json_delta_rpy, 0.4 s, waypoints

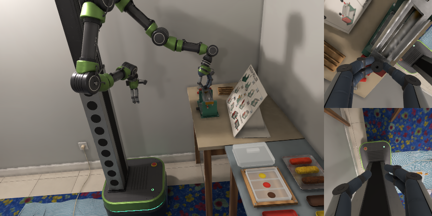R 144 -16 962, -1 -4 -100, 0 -100 4, 28, tips 0 -24 146, 12 22 147, -12 22 147. L 596 118 939, 3 -1 -100, -86 -51 -2, 16, tips 0 17 145, 12 -16 146, -12 -16 146. Base. Camera 405 -1361 1659, -7 86 -50, 99 1 -12

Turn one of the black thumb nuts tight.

{"right": {"position": {"x": 0.2, "y": -0.1, "z": 0.0}, "rotation": {"roll": 0.0, "pitch": 0.1, "yaw": 0.0}, "thumb": {"thumb_x": 0.0, "thumb_y": 0.2, "thumb_z": -0.1}, "index": {"index_x": 0.0, "index_y": 0.1, "index_z": -0.1}, "middle": {"middle_x": 0.0, "middle_y": 0.1, "middle_z": -0.1}}, "left": {"position": {"x": -0.1, "y": 0.8, "z": 0.0}, "rotation": {"roll": 0.8, "pitch": 0.9, "yaw": -57.9}, "grip": 0.01, "thumb": {"thumb_x": 0.0, "thumb_y": -12.5, "thumb_z": -4.8}, "index": {"index_x": 0.0, "index_y": 9.5, "index_z": -3.5}, "middle": {"middle_x": 0.0, "middle_y": 7.7, "middle_z": -2.9}}, "base": {"forward": 0.1, "left": 0.0, "turn_left": 0.0}}
